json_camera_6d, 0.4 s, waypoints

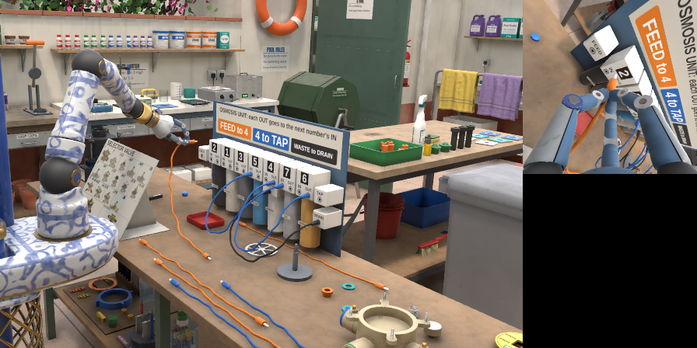R -287 -129 2148, 66 42 62, 74 -24 -63, 1, tips 0 -9 146, 5 3 145, -8 6 148. Base. Camera 741, 4 -96 -26
{"arm": {"position": [-0.287, -0.129, 2.148], "rotation": [0.111, -0.877, 0.468, 0.742, -0.241, -0.626], "gripper": 0.001, "thumb": [0.000, -0.009, 0.146], "index": [0.005, 0.003, 0.145], "middle": [-0.008, 0.006, 0.148]}, "base": [0.000, 0.000, 0.000]}

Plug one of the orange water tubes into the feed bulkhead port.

{"arm": {"position": [-0.308, -0.086, 2.227], "rotation": [0.099, -0.895, 0.435, 0.699, -0.248, -0.671], "gripper": 0.000, "thumb": [0.000, -0.003, 0.144], "index": [0.000, 0.000, 0.142], "middle": [0.000, -0.001, 0.143]}, "base": [0.000, 0.000, 0.000]}
